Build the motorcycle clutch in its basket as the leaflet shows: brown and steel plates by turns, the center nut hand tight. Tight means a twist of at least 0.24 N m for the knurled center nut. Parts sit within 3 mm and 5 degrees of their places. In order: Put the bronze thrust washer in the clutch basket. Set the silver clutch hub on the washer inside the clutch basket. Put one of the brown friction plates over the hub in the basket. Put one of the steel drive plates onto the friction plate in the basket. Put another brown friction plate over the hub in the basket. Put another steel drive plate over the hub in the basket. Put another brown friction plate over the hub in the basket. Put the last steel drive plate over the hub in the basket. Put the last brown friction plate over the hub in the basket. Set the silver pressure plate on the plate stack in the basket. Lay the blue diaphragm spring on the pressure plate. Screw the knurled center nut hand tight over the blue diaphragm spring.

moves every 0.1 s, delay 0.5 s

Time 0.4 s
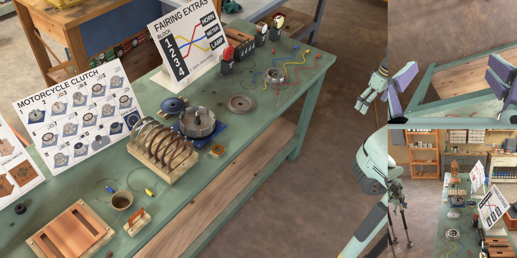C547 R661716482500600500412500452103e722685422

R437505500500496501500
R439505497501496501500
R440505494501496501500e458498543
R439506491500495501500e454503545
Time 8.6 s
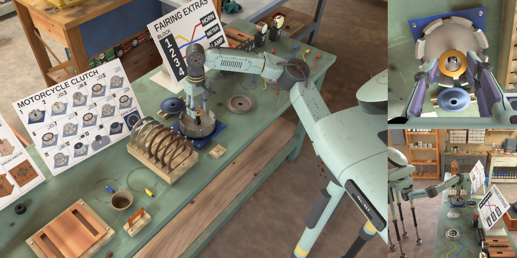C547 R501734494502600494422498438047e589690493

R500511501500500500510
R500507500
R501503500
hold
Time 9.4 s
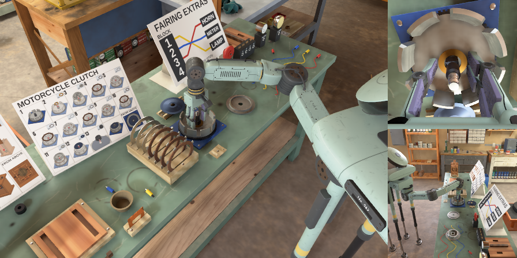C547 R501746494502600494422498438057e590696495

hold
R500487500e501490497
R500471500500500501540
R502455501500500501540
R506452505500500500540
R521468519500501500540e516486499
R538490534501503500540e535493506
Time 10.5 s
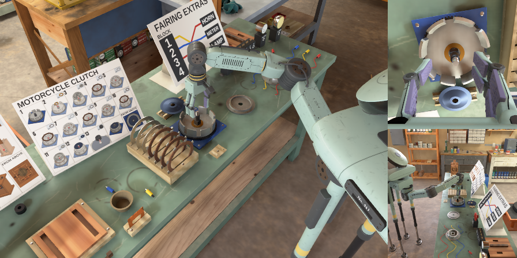C547 R505727497502600494422498438078e592687492

R549509542501503499500e536507502
R548509542501502499500e532507501
R549509543501503499500e530507500
R548508542501503500500e528506499
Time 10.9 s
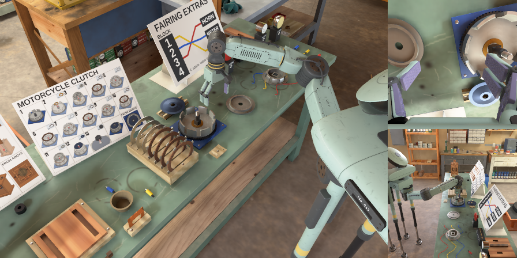C547 R525730515501600495419498441113e610689496

R548508542502503500500e526507498
R549508543502503500500e522507498
R548509542501503500500e518507498
R548509542501503500500e514506499
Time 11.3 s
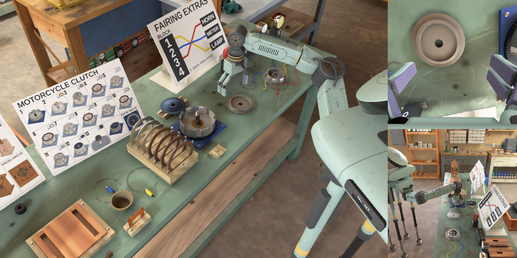C547 R546734533501600496417499445115e625692497

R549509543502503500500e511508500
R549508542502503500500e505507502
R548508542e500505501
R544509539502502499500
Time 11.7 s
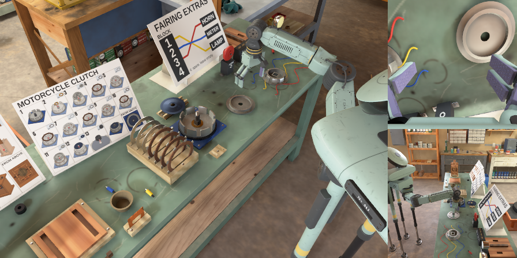C547 R566737551500600497414499448115e634695496

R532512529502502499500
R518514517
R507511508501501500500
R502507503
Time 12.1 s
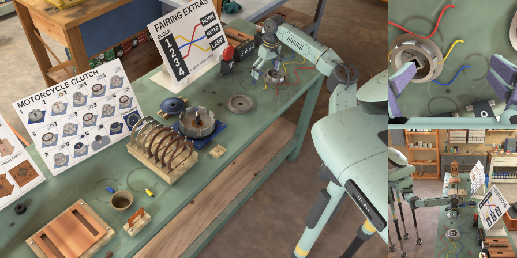C547 R587741569499600498413499451115e637698497

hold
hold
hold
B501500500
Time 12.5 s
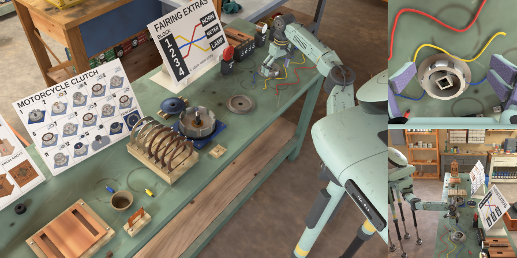C547 R597746578500600499412499453115e635701498

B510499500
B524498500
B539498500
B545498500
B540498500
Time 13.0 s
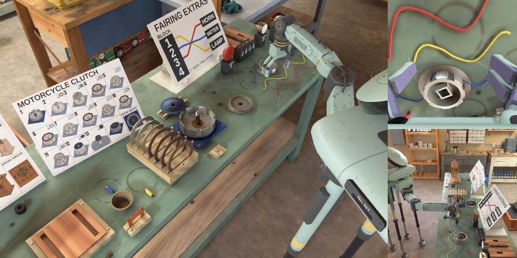C547 R597746578500600500411500454115e636702498

B525499500
hold
hold
hold
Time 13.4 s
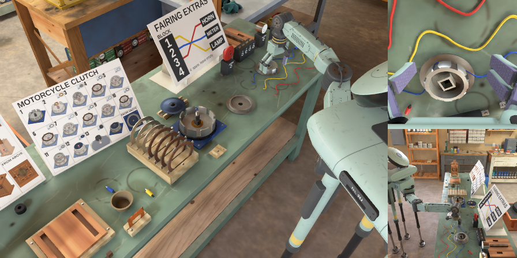C547 R594746589500600500411500454115e632702511

hold
hold
hold
R500501500500505500500
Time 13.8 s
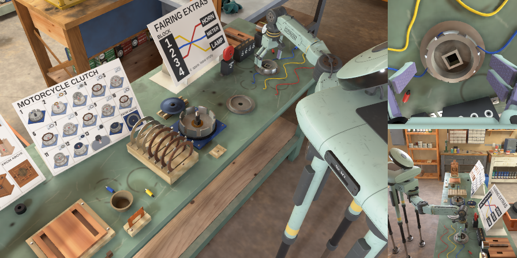C547 R591747598500600500411500454115e630702518

R500503501500511500500
R500504501500517500500
R500505501500519500500
R500508500500516500500
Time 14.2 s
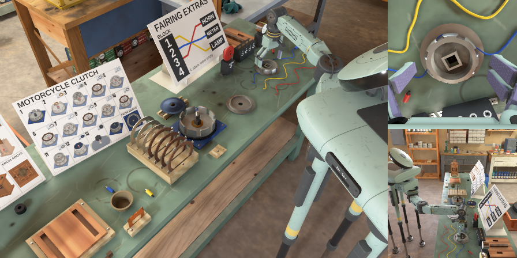C547 R592746597500600500411500454115e631702517

R500511500500512500500
R500512500
R500511500500502500470
R500507500
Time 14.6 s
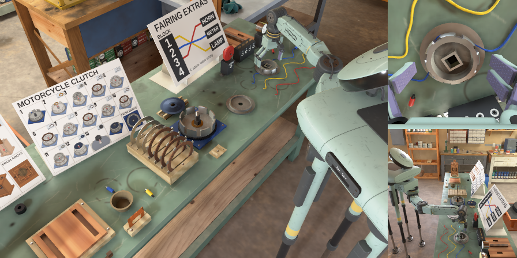C547 R592748598500600500405500470115e630703518

R500503500
hold
hold
hold
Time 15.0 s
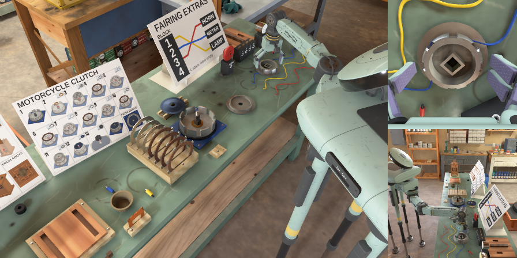C547 R592752598500600500401500484115e632705518

R500487498e499491499
R500473494500501500500e501483496
R499461479500504500500e514478491
R499459464500508500500e529477484
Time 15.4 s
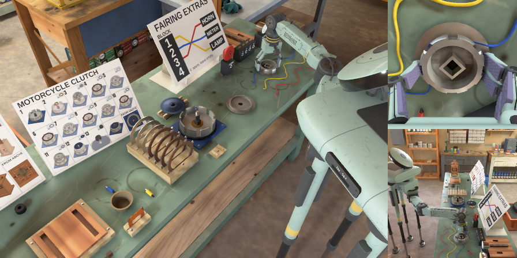C547 R592753598500600500401500485097e632705518

R500458453500510500500e535477481
R500459449499511500500e532475478
R500460449499511500500
R500462452499511500500
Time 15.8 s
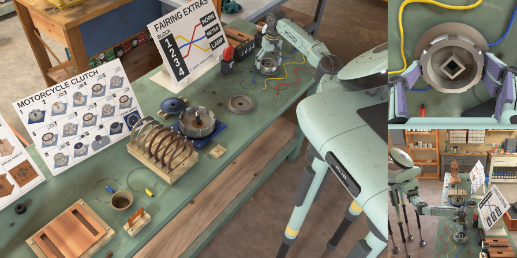C547 R591746596500600500401500486097e634700516

R500470461499509501500
R499479472498506501500
R499490486498503500500
hold
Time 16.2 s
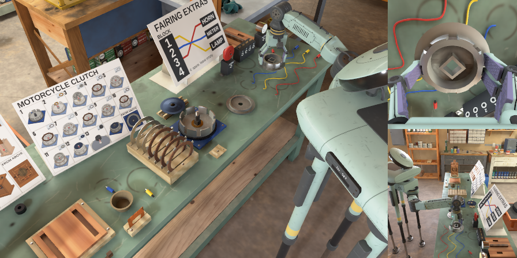C547 R591730576500600501400500500097e648690507

hold
hold
hold
B498503501
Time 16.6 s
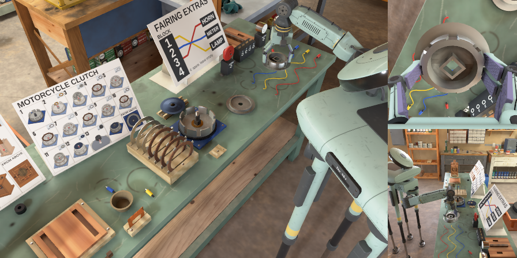C547 R591719562500600500401500511097e653685502

B497507502
R500498499 B495512504
B493517506
B490523507
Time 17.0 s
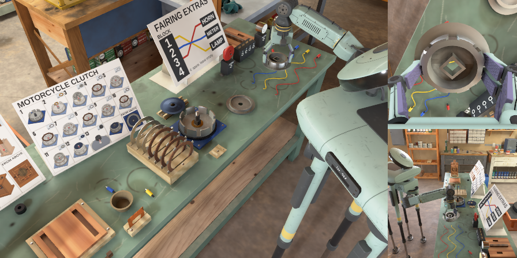C547 R591719562500600500401500512097e653685502

B488527509
B487531510
B486534511
B485538512
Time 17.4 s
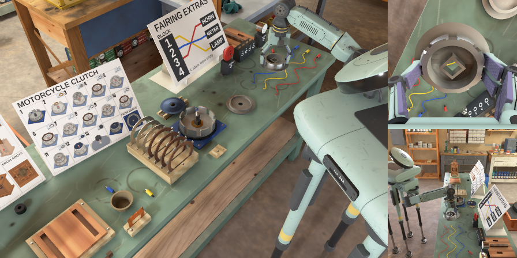C547 R586719558500600500401500511097e648685499

B483540513
B482541514
B481543514
B482544514
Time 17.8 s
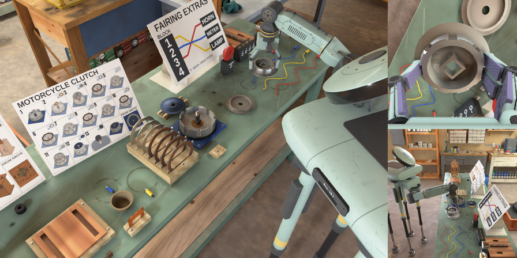C547 R570719548500600500400500508097e634685491

B481545515
B482543514
B482542514
B483540513
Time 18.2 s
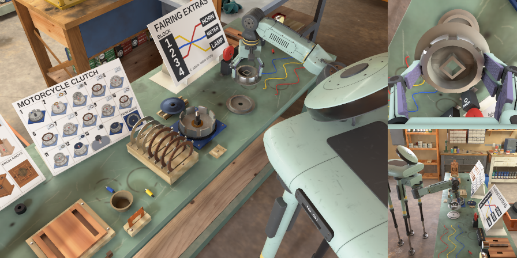C547 R549719532500600500400500504097e616685478

B484538513
B485535511
B486532510
B488528509
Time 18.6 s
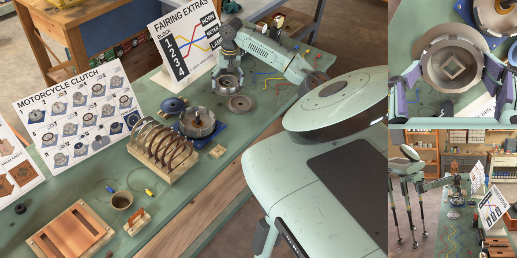C547 R528719516500600500400500500097e597685464

B491523508
B493518506
B495513504
B496508503
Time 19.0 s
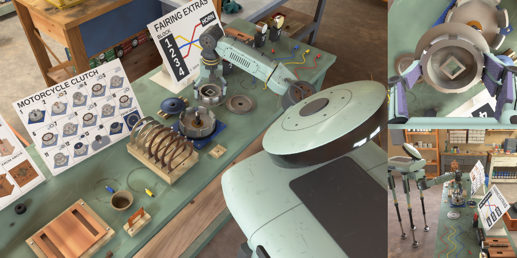C547 R511719502500600500400500496097e582685452

hold
hold
hold
hold
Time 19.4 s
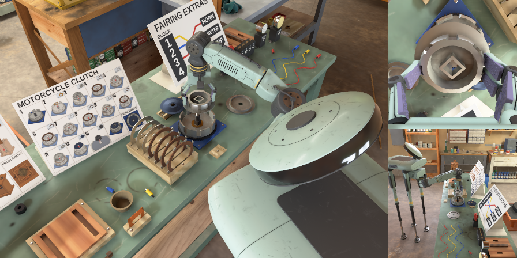C547 R501719493500600500400500494097e573685446

hold
R500508500
R501518501
R501524501
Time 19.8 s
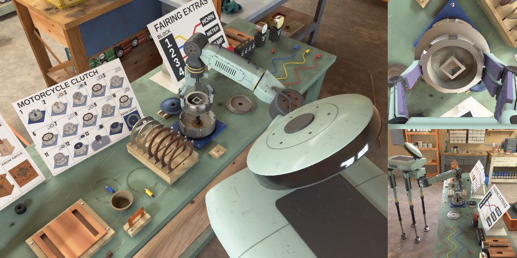C547 R501719493500600500400500494097e573685445

R501524501500499501500
R500523500e507510501
R501523500
R500522500
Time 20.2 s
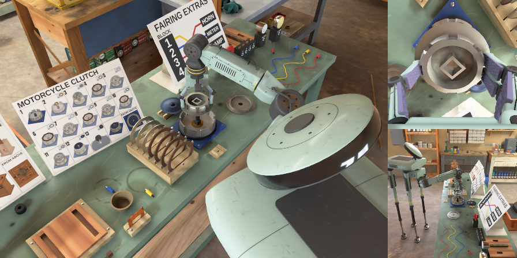C547 R501724493500600500400500494097e574687446

R500522500
R500520500
R500517500
R500513500e501504501
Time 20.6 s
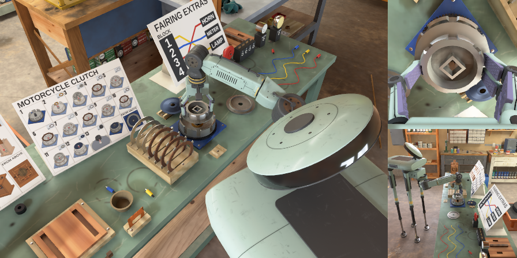C547 R502734493500600500400500493097e576692446

R500512499500500500510e501501500
R500507500500500500506e501501500
R500502500e501502500
hold
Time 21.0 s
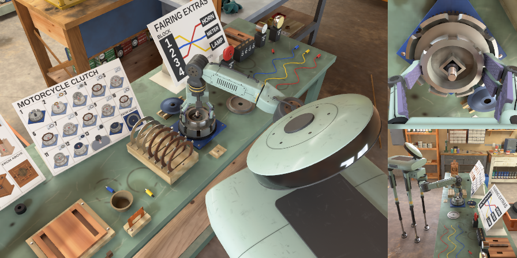C547 R501742493500600500400500493097e578697447

hold
R499500500
hold
hold
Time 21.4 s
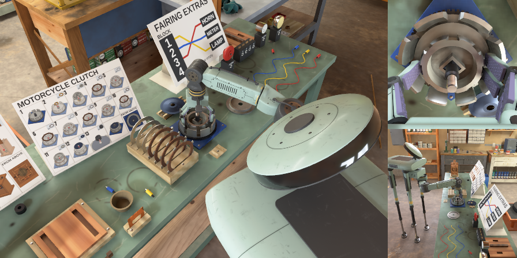C547 R502745493500600500400500493103e578698447

hold
R499486500
R499471500
R499456500500499500500e492478496
R500447498500496500500e490474495
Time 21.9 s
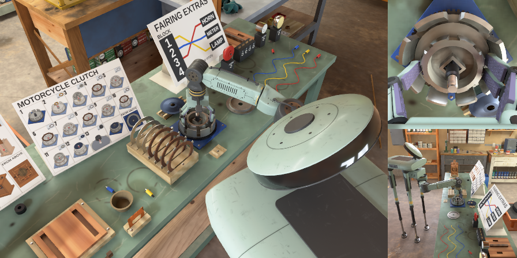C547 R502745493500600500400500493102e578698448

R499441493500485500500e489475495
R497443487500472500460e488478495
R494450480500462499460e489483496
R492459473500457499460e491489498
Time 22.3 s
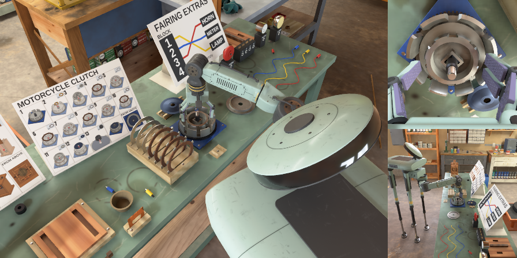C547 R501735493500600500400500493103e576693447

R491475467500455500460e497497500
R490489462500453500460e501504502
R489498460500454499460e504499498
R488500458500454499460e503496497
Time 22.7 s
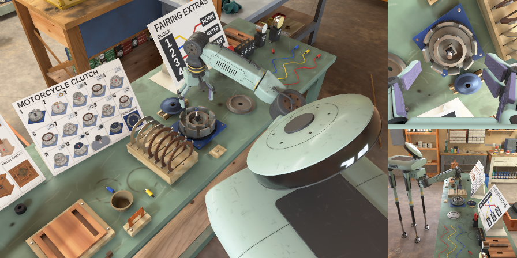C547 R500711488500600500409500458098e572684445

R489500458499455500460e500502501
R488501458499453500462e499498499
R488501459499454500500e497498500
R489501458499454500500e493503504
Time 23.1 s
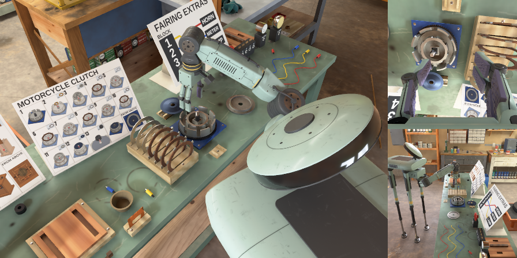C547 R496704473500600501455501411064e572683444

R489507459499455500500e494503504
R489514462499459499500e493505505
R492519471499471500500e494511507
R495521483499483500500
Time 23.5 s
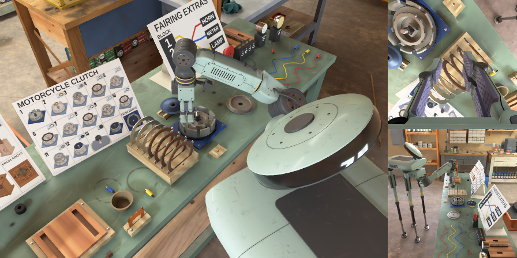C547 R491704455500600501521501402028e572682444

R498516494499493500500
R499508498
R500504500
hold
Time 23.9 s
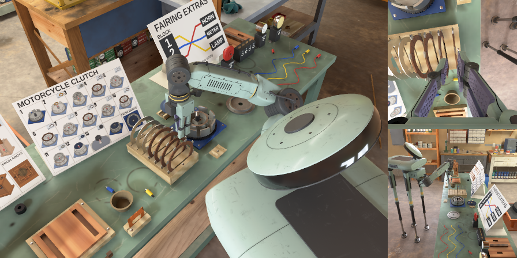C547 R487709440500600501570500429017e569684446

hold
hold
R499506500e505494496
R499512501e509490493
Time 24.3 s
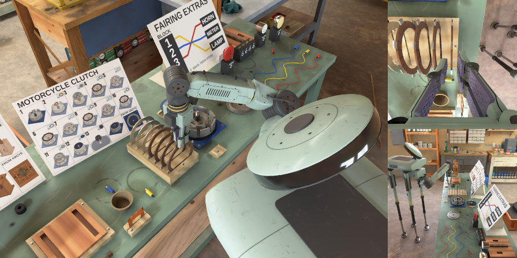C547 R486714438500600500575500434017e569688448

R500514501e508494495
R500511501500500500483e505501499
R500507500
R500503500
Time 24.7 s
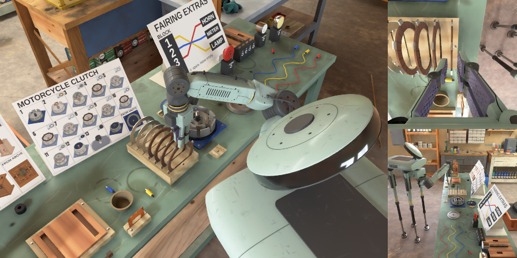C547 R486715438500600500575500433017e570687447

R500501500
hold
hold
hold
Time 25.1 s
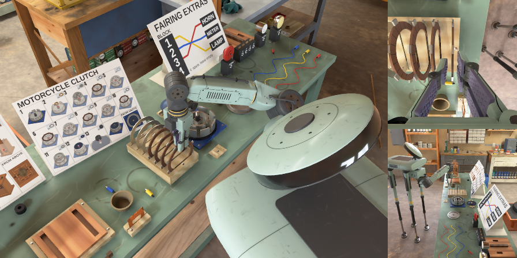C547 R486719438500600500575500433012e572686446

hold
R500487500
R501473501
R506463506e499485493
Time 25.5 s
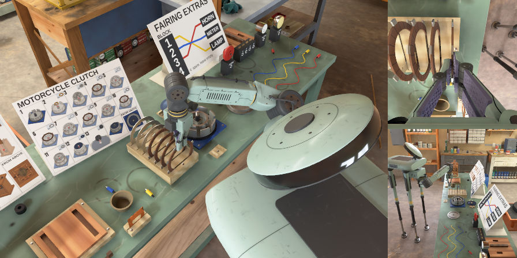C547 R486720438500600500575500433003e572686446

R513464514e505488492
R525469528e513496493
R535478539501500501500e521504493
R540483545503499504500e532504486
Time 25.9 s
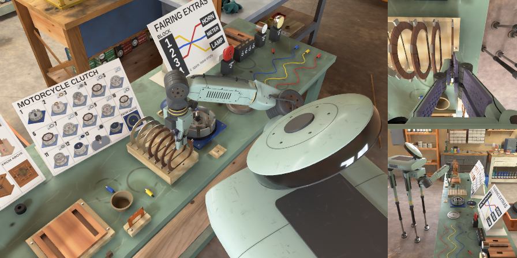C547 R486714439500600500575500433003e571684445

R538486543505497508500e537501480
R529492533510495514500e543512480
R519500522513494520500e549522477
R514506517515493523500e550536478
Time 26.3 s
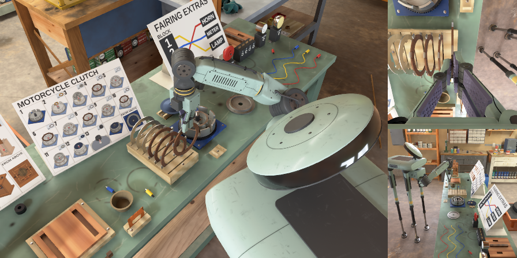C547 R496701449499600500575501433003e576682442

R513508517515493524500e545550482
R511511518514493525500
R511514519514492525500
R510518520514492524500
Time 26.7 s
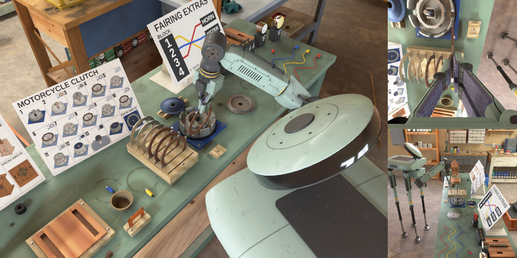C547 R508698463480597511576523440003e593687434

R509522522514493523500e512583483
R507526524514493523500e502586481
R506528525513493523500e490587480
R505534525513493522500e479587478
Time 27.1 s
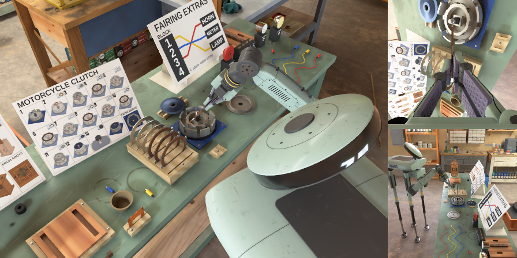C547 R513702471445579526567560457003e609713428

R504537524512494520500
R502535515508497513500e471559482
R500528506503499505500e480536487
R500518501
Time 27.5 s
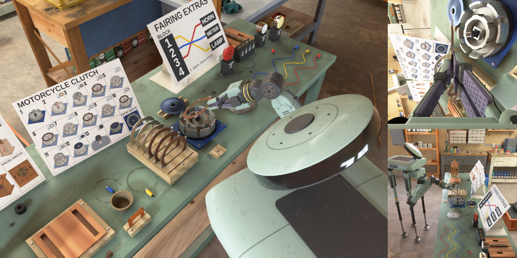C547 R516713481419550532545587478003e610749420

R500510500
hold
hold
hold
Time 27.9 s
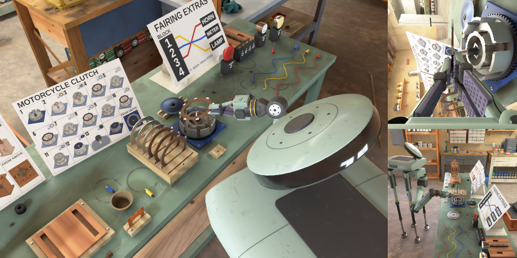C547 R517727488410528532527596491003e600775412

R500506500
R500511500
R500513500
R500511499
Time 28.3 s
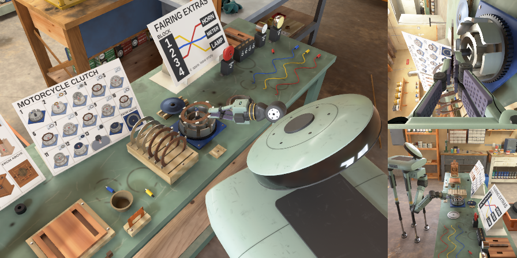C547 R517729488410529532527596491003e599777412

R500511499
R500510499500499500510
R500507500500499500506
hold
